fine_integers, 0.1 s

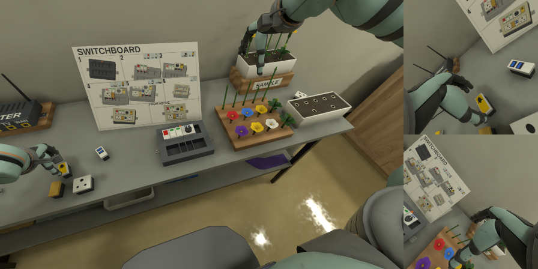R 486 -277 326, 0 0 -100, 100 0 0, 81, tips 13 -10 103, 18 89 104, 3 90 105. L 491 314 65, 0 0 -100, -97 -26 0, 58, tips 13 -4 105, 18 -75 106, 3 -75 105. Base. Camera 136 -24 554, 56 -21 -80, -30 -95 4
48631,-27684,32639,-22199,-22202,13,8060,1263,-1035,10330,1782,8898,10428,340,8962,10528,49120,31434,6456,24914,-19059,24,5815,1307,-413,10471,1827,-7472,10558,347,-7505,10528,0,0,0

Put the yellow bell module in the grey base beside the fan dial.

48664,-27718,32611,-22192,-22196,-2,8060,1258,-1031,10331,1784,8896,10429,337,8960,10529,49128,31625,6204,24942,-19051,2,5765,1300,-443,10472,1824,-7492,10557,321,-7532,10595,14,-7,0
